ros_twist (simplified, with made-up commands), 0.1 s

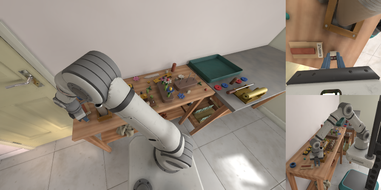R 302 506 34, 0 0 -100, -78 -63 0, 19. Base. Camera -1 146 647, 61 -4 -79, -7 -100 0

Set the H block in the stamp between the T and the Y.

twist: {linear: {x: 0.009, y: -0.020, z: 0.192}, angular: {x: 0.00, y: 0.00, z: 0.00}}
gripper: {position: 0.013}
cmd_vel: {linear: {x: 0.000, y: 0.000}, angular: {z: 0.00}}
